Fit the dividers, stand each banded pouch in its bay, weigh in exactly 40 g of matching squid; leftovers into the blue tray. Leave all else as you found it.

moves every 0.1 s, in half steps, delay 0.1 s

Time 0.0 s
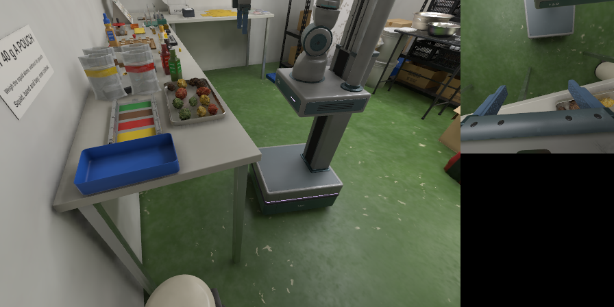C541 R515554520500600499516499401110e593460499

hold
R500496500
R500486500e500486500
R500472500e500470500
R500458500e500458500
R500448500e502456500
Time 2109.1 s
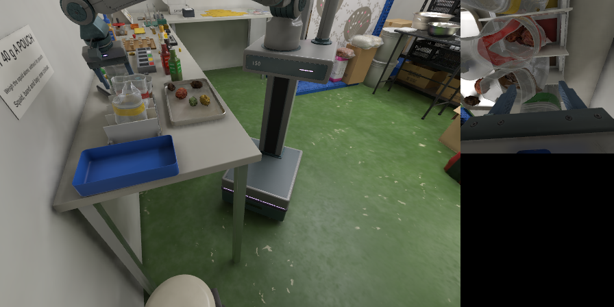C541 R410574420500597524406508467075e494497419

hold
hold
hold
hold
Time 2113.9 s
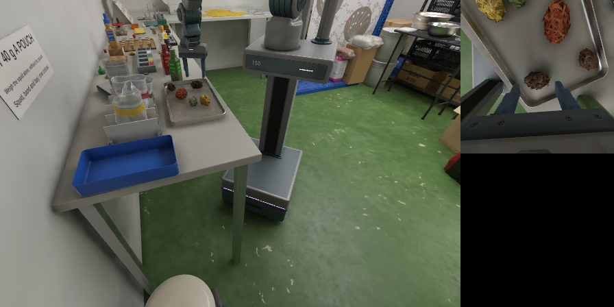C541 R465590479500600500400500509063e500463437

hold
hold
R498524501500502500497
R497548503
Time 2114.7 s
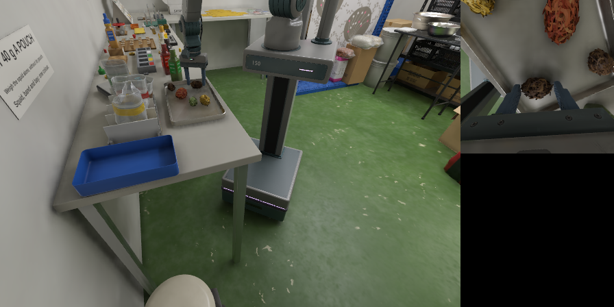C541 R465600480500600500401500511060e493470438

R500500500500500500500
R500500500500500500489
R500500500
hold
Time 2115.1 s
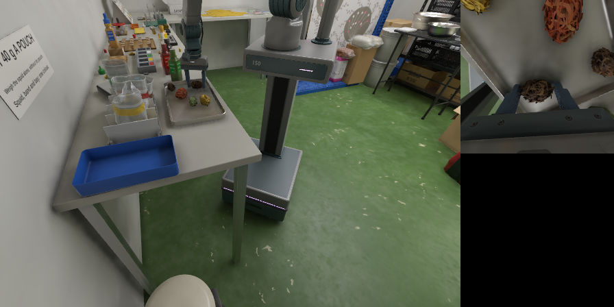C541 R465602480500600500401500511060e492471438

R500500500500500500497
hold
hold
hold
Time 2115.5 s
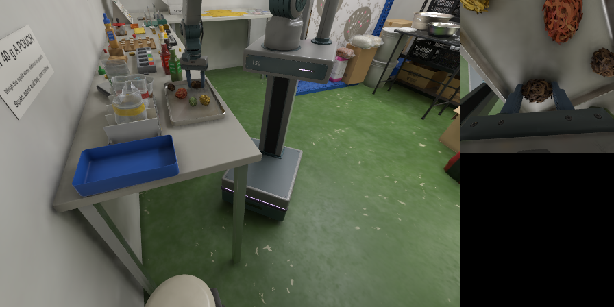C541 R465602480500600500401500511049e491471438

hold
hold
hold
hold
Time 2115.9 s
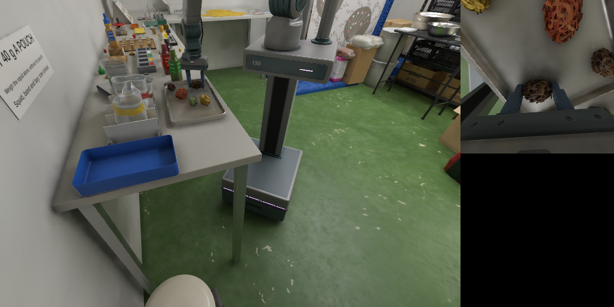C541 R464602480500600500401500511049e491471438

hold
hold
hold
hold
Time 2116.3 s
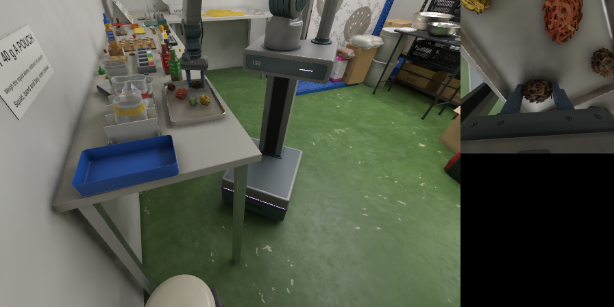C541 R464602480500600500401500511049e491471438

hold
hold
hold
hold
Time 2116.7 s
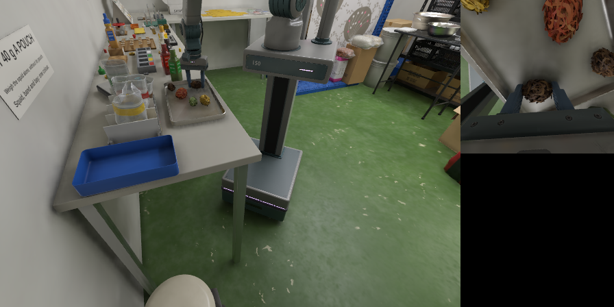C541 R464602480500600500401500511049e491471438

hold
hold
hold
hold
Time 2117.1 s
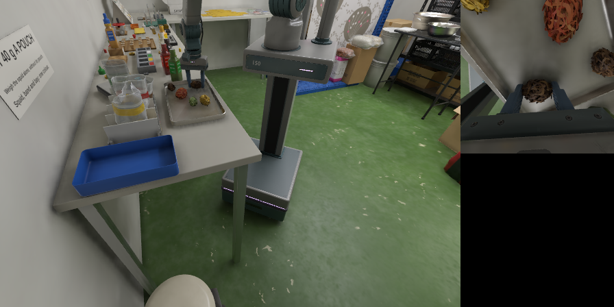C541 R464602480500600500401500511049e491471438

hold
hold
hold
hold
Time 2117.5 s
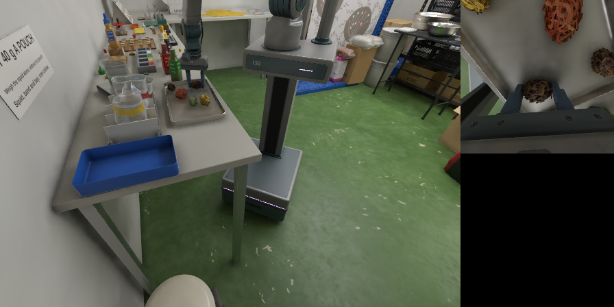C541 R464602480500600500401500511049e491471438

hold
hold
hold
hold
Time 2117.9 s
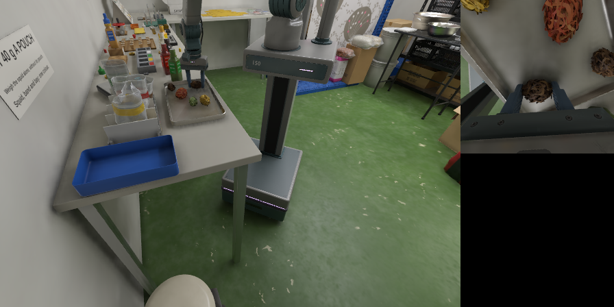C541 R464602480500600500401500511049e491471438

hold
hold
hold
hold
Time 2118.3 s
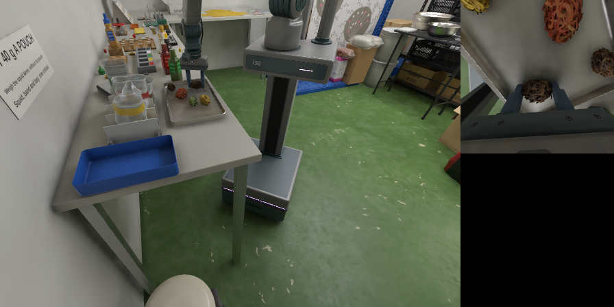C541 R464602480500600500401500511049e491471438

hold
hold
hold
hold
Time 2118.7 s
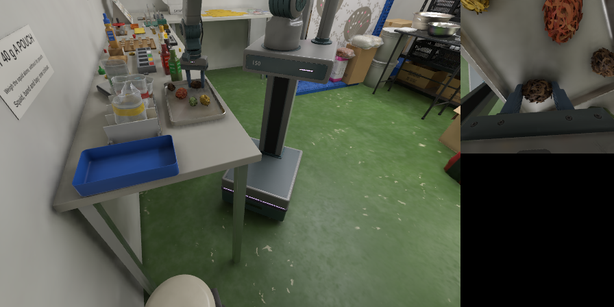C541 R464602480500600500401500511049e491471438

hold
hold
hold
hold
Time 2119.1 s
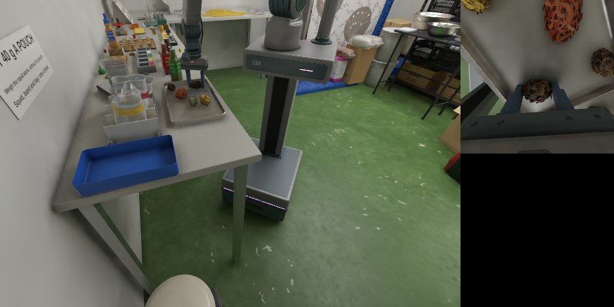C541 R464602480500600500401500511049e491471438

hold
hold
hold
hold
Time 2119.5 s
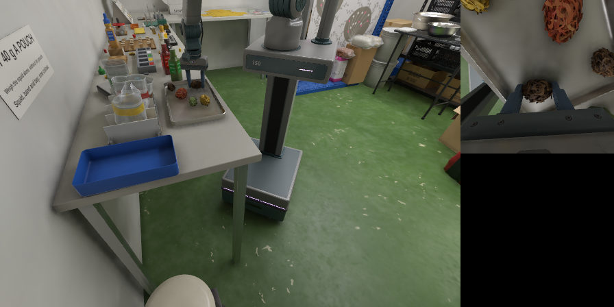C541 R464602480500600500401500511049e491471438

hold
hold
hold
hold
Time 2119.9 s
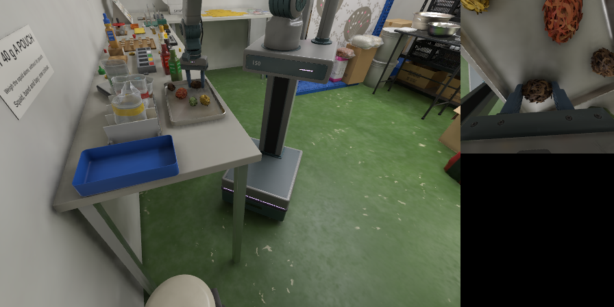C541 R464602480500600500401500511049e491471438

R499470498
R498440495e541460493
R489416481499496503500
R478414464500490504500
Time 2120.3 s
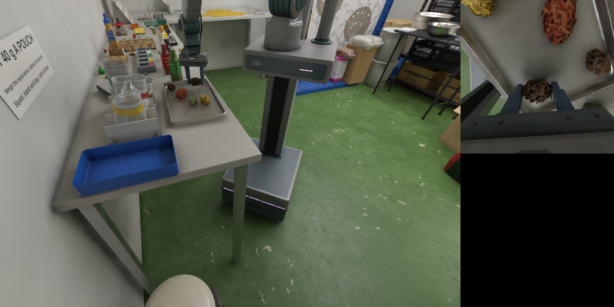C541 R464596480500600500401500511049e495467438

R461420445499484507500
R452428434500482509500
R449434428498482510500
R449436428498480510500
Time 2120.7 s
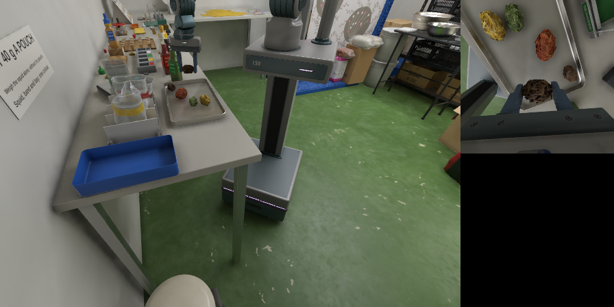C541 R457580470495600499400495502049e508457435

R446438427498480510500e541488484
R445444424498480512500e534494483
R441454421499480513500e523502483
R438464418499478513500e511506484
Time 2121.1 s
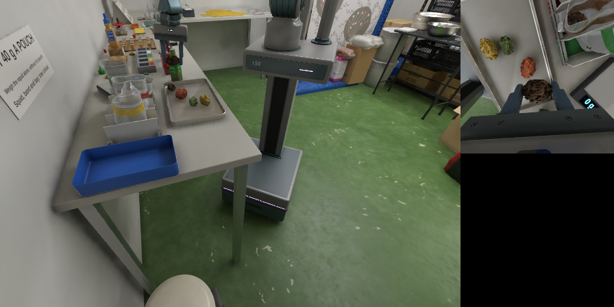C541 R446568455488599496401488488049e517454432

R435474415497476514500e501516482
R436482414497478514500e496520482
R446488427499480513500
R457490442500484511500
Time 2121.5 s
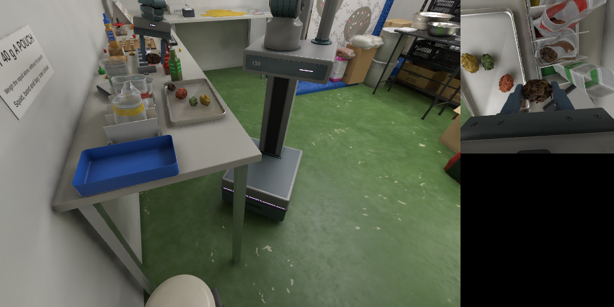C541 R433562438480598493406479473049e518457428

R476494469
R491498489
hold
hold
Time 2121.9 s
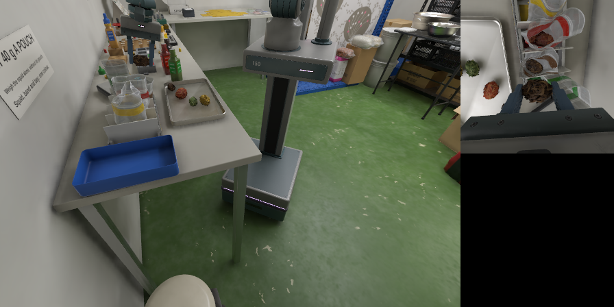C541 R428561430476597492409475466049e517460427

hold
R501504487506490499500
R499508472515482500500
R499512463521478497500
R500514465521478497500
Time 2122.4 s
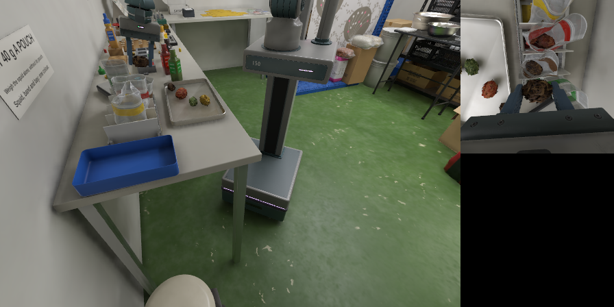C541 R427561427477597494412476460049e518461425

R501518471521478497500
R501520478521480498500
R501514487
R499506494504496498500
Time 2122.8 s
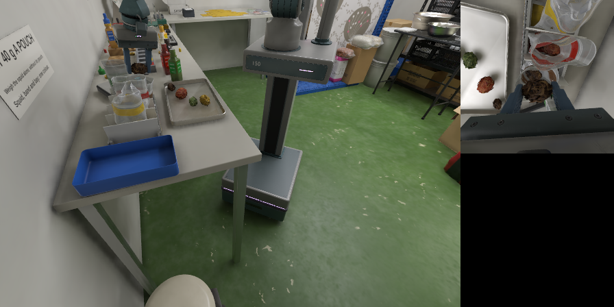C541 R427564422478598504418484445049e519469418

hold
hold
hold
hold
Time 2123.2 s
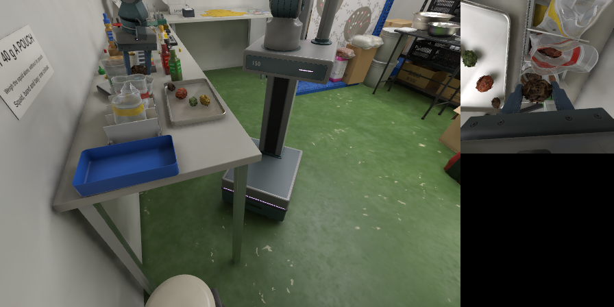C541 R427566420479598507420487442049e518470417

hold
hold
hold
hold
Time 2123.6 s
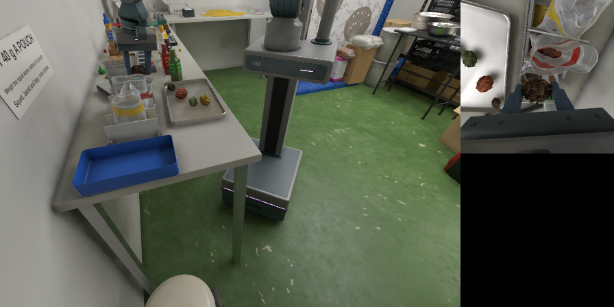C541 R427566420479598507419487442049e518470417

hold
hold
hold
hold
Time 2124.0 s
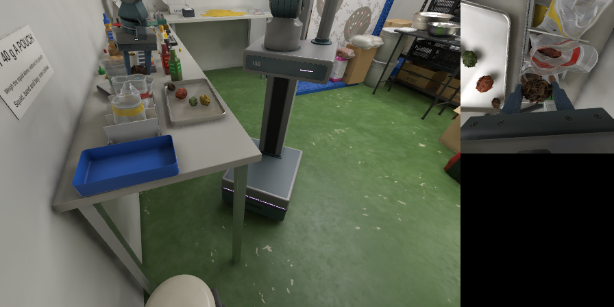C541 R427565420479598507419487442049e519470417

hold
hold
hold
hold
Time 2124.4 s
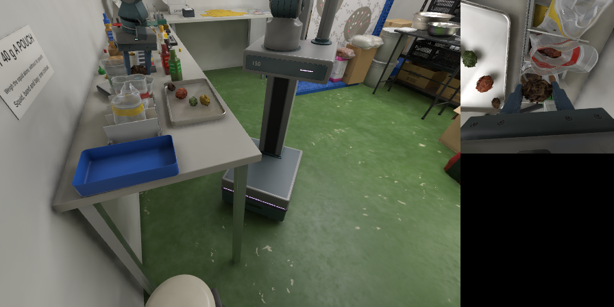C541 R427565420479598507419487442049e519470417

hold
hold
hold
hold
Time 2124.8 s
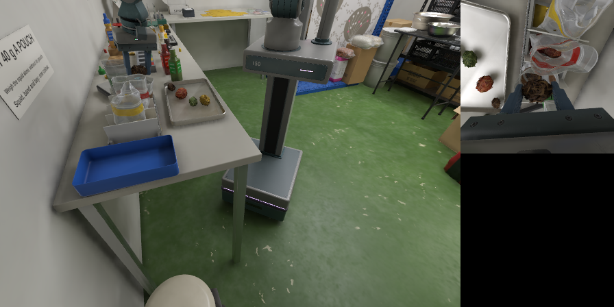C541 R427565420479598507419487442049e519470417

hold
hold
hold
hold
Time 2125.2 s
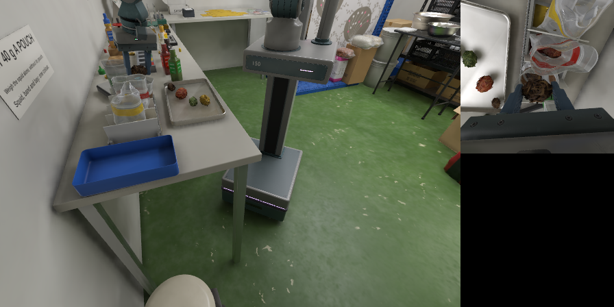C541 R427565420479598507419487442049e519470417

R497512499
R494526501
R492534501503500503500
R490532502502500505500
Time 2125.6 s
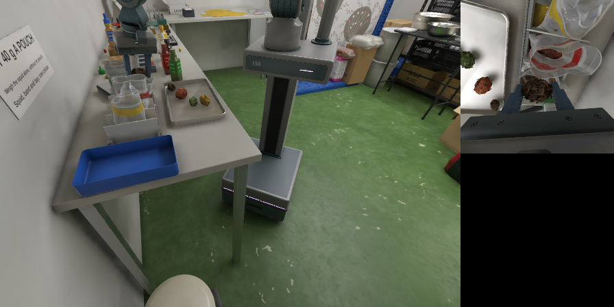C541 R427569420479598507419487442049e517471417

R489528505501500508500
R485528511500502509500
R483526512498502510500
R482524508496502511500
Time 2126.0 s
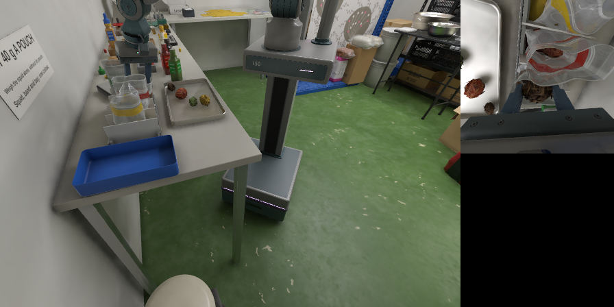C541 R424575422474596508420483443049e516475415

R481520506494502511500
R483518505495502513500
R488510503
hold
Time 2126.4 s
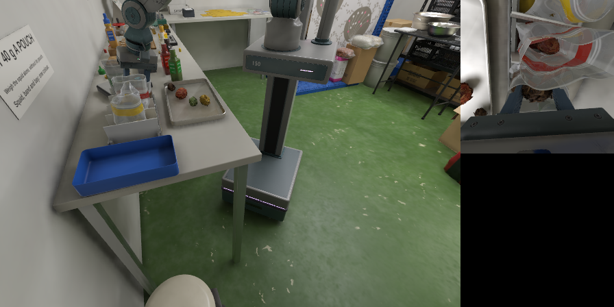C541 R420579423466594505421475444049e513475416

hold
hold
hold
hold
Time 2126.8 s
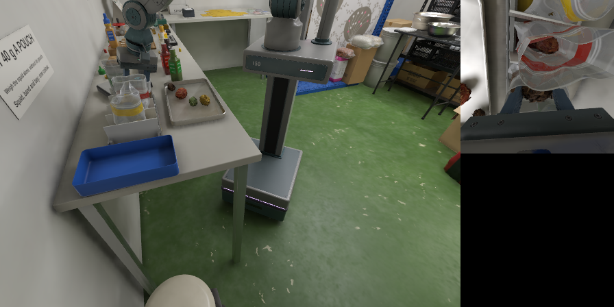C541 R420579423466594505421474444049e513475416

hold
hold
hold
hold
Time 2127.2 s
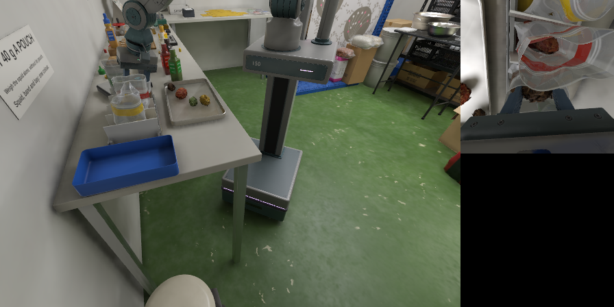C541 R420579423466594505421474444049e513475416

hold
hold
hold
hold
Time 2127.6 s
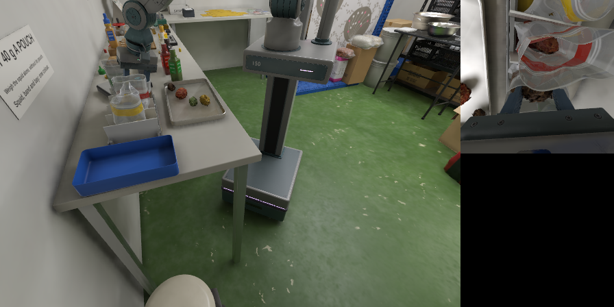C541 R420579423466594505421474444049e513475416

hold
hold
hold
hold
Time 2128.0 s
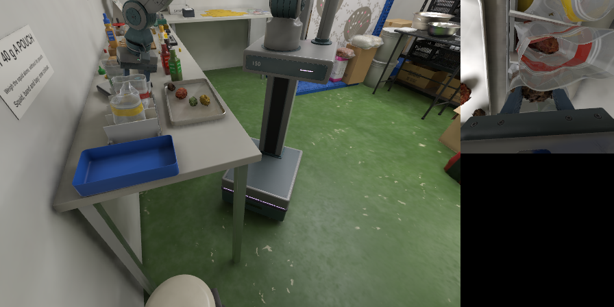C541 R420579423466594505421474444049e513475416

hold
hold
hold
hold
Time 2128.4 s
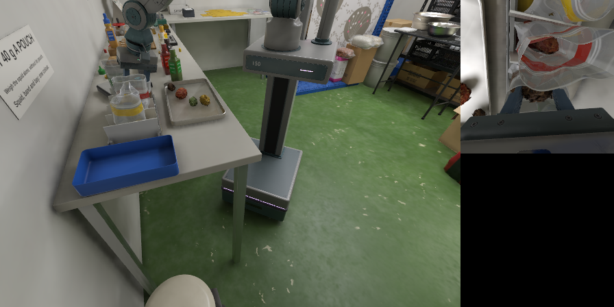C541 R420579423466594505421474444049e513475416

hold
hold
hold
hold
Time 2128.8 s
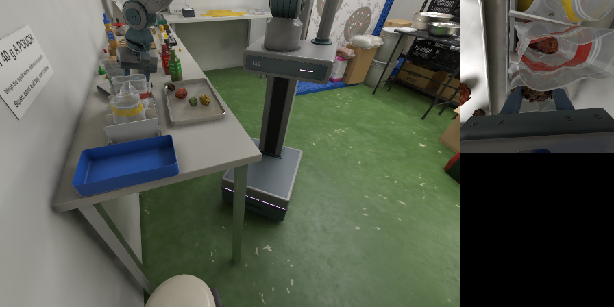C541 R420579423466594505421474444049e513475416

hold
hold
hold
hold
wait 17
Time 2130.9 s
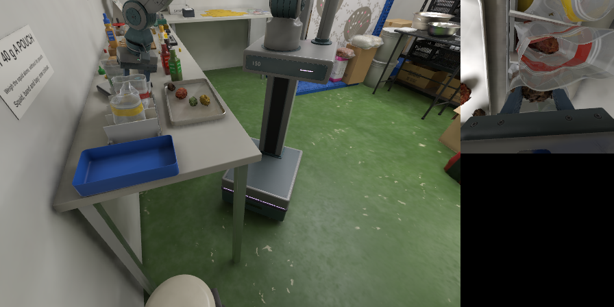C541 R420579423466594505421474444049e513475416

hold
hold
hold
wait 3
R496502500499504498500
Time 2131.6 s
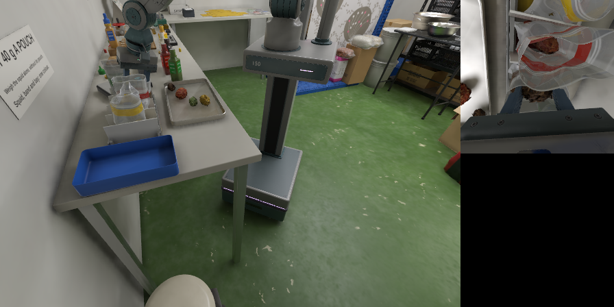C541 R420579423466594505421474444049e513475416

R491504500498508496507
R491504500
hold
hold
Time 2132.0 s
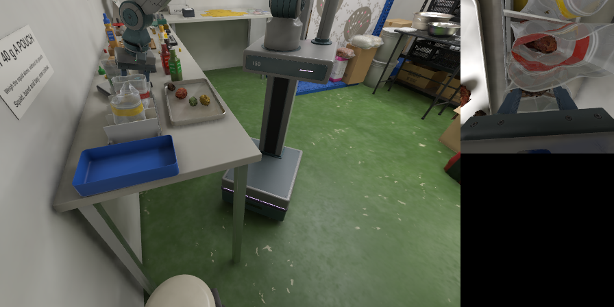C541 R419580423467594506419475447056e512477416

hold
hold
hold
hold
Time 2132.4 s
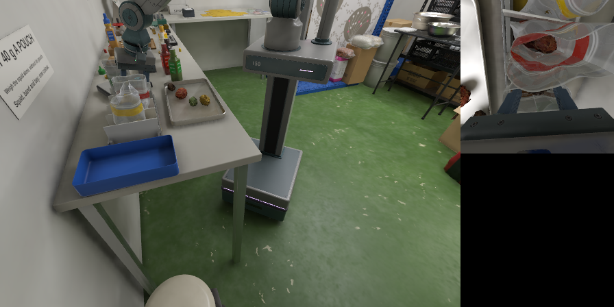C541 R419580423467594506419475447056e512477416

hold
hold
hold
hold
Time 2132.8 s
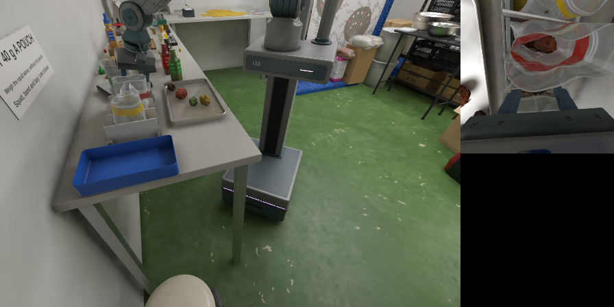C541 R419580423467594506419475447056e512477416

hold
hold
hold
hold
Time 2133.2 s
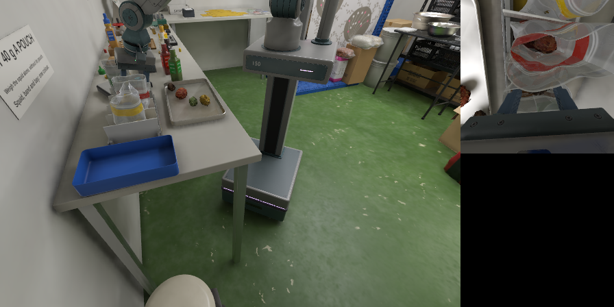C541 R419580423467594506419475447056e512477416

hold
hold
hold
hold
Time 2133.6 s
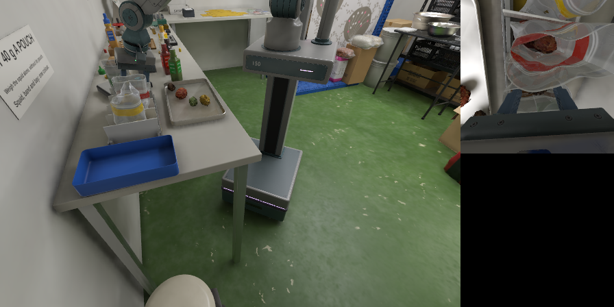C541 R419580423467594506419475447056e512477416

hold
hold
hold
hold
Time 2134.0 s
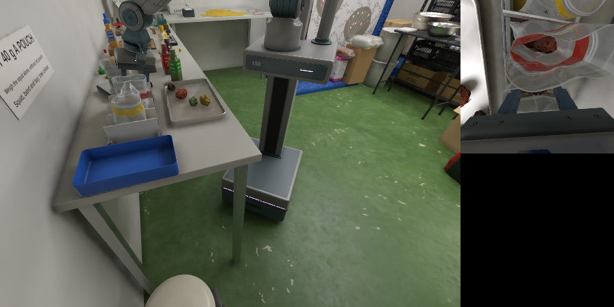C541 R419580423467594506419475447056e512477416

hold
hold
hold
hold
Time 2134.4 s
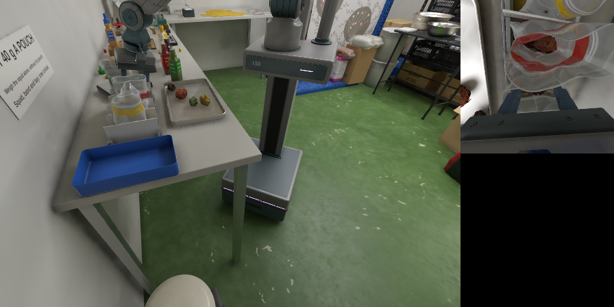C541 R419580423467594506419475447056e512477416

hold
hold
hold
hold
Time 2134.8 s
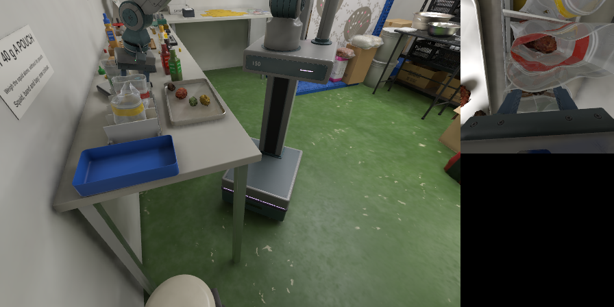C541 R419580423467594506419475447056e512477416

hold
hold
hold
hold
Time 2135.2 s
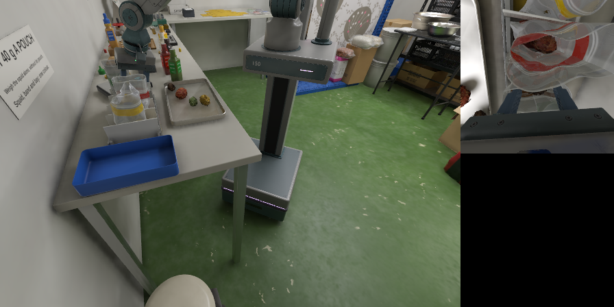C541 R419580423467594506419475447056e512477416

hold
hold
hold
hold
